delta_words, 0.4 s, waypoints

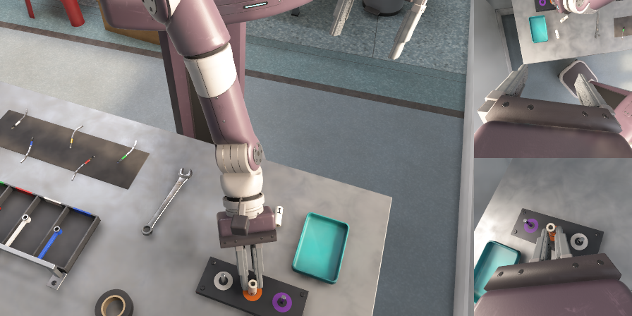R 27 702 241, 10 71 -69, -99 1 -14, 14. L 209 425 540, -23 90 -37, -79 5 61, 94. Camera 738, 0 81 58, 100 0 0

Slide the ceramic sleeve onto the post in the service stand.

R down 2 tipaway 1 open 14 L right 0
